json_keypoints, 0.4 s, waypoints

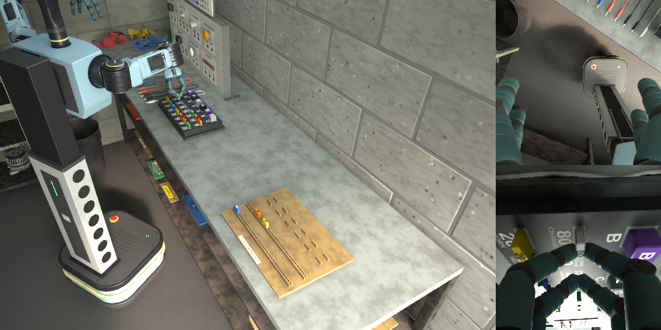R 506 -124 917, -19 -42 -89, 87 -50 5, 1, tips 18 -7 129, 19 11 130, -19 4 130, -19 -5 130. L 402 272 1261, 0 0 -100, 0 -100 0, 112, tips 19 66 131, 19 -66 131, -19 -66 131, -19 66 131. Base. Camera -776 -1250 1828, 68 39 -63, 50 -86 1
{"right": {"points": [528.7, -73.9, 1024.0, 496.8, -118.5, 916.7, 515.1, -129.0, 917.7], "thumb": [18.3, -6.8, 129.4], "index": [18.6, 10.5, 130.5], "middle": [-18.6, 4.3, 130.0], "ring": [-18.6, -4.8, 129.9]}, "left": {"points": [402.2, 272.0, 1380.8, 402.0, 206.1, 1260.8, 401.9, 337.8, 1260.7], "thumb": [18.6, 66.1, 131.0], "index": [18.6, -66.1, 131.0], "middle": [-18.6, -66.1, 131.0], "ring": [-18.6, 66.1, 131.0]}, "base": [0.0, 0.0, 0.000]}

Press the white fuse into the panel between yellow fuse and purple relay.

{"right": {"points": [529.4, -73.2, 1024.4, 495.2, -116.7, 917.2, 517.7, -129.7, 918.4], "thumb": [18.2, -10.5, 129.6], "index": [18.6, 14.0, 130.7], "middle": [-18.6, 7.9, 130.2], "ring": [-18.6, -8.2, 130.1]}, "left": {"points": [401.9, 271.8, 1380.8, 401.8, 206.1, 1260.7, 401.8, 337.8, 1260.9]}, "base": [0.1, 0.0, 0.000]}
